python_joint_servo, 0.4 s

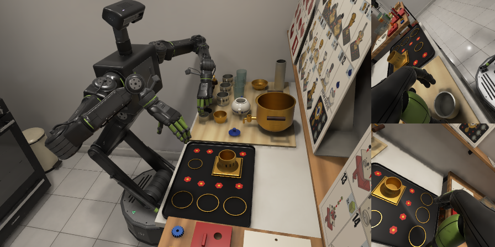R joints 68 78 -42 133 -104 90 -130, 386 -299 259, 0 0 -100, 100 0 0, 96, tips 15 -12 123, 21 106 124, 4 106 125, -13 107 122, -28 104 102. L joints 64 70 -79 133 89 -52 -23, 309 156 83, 0 0 -100, -17 99 0, 74, tips 15 -2 124, 23 -91 126, 6 -92 125, -10 -40 66, -21 -39 60. Torso joints 375. Base. Camera 807 -960 827, -40 72 -56, 91 41 -12
right.servo_j([1.191, 1.370, -0.729, 2.326, -1.813, 1.564, -2.265])
right.gripper.move(0.096)
right.move_thumb(0.015, -0.012, 0.123)
right.move_index(0.021, 0.106, 0.124)
right.move_middle(0.004, 0.106, 0.125)
right.move_ring(-0.013, 0.107, 0.122)
right.move_little(-0.028, 0.104, 0.102)
left.servo_j([1.124, 1.228, -1.376, 2.326, 1.546, -0.900, -0.398])
left.gripper.move(0.074)
left.move_thumb(0.015, -0.002, 0.124)
left.move_index(0.023, -0.091, 0.126)
left.move_middle(0.006, -0.092, 0.125)
left.move_ring(-0.010, -0.040, 0.066)
left.move_little(-0.021, -0.039, 0.060)
torso.move(0.375)
base.move(0.000, 0.000, 0.000)

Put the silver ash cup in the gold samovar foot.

right.servo_j([1.191, 1.370, -0.729, 2.327, -1.814, 1.565, -2.264])
left.servo_j([1.115, 1.234, -1.380, 2.321, 1.550, -0.897, -0.419])
left.gripper.move(0.073)
left.move_middle(0.006, -0.091, 0.124)
left.move_ring(-0.010, -0.040, 0.067)
left.move_little(-0.021, -0.038, 0.059)
